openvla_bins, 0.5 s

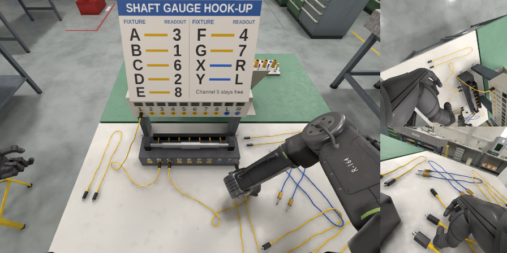R 234 233 745, -7 25 97, 99 13 4, 15, tips 14 20 90, 14 56 92, 5 37 62, -8 34 55, -18 33 50. L -441 78 491, 92 -19 35, 18 -59 -79, 23, tips 13 -15 90, 14 -64 91, 5 -36 63, -8 -34 56, -18 -33 50. Base. Head 0 53. Camera 752, 0 -61 -80

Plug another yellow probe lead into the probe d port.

128 136 138 130 128 132 16 128 132 128 128 122 128 128 128 128 128 128 128 128 128 128 128 128 128 128 128 128 73 128 128 128 128 128 128 128 128 128 128 128 128 128 128 128 128 128 128 128 128
